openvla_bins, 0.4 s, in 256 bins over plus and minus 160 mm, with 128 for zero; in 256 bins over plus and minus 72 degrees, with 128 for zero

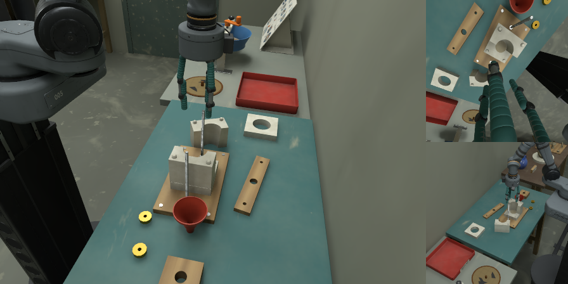R -33 -96 758, -4 77 63, -47 54 -70, 66. Base. Camera 628, 5 -77 -63

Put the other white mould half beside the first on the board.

139 96 189 127 140 138 131 128 128 128
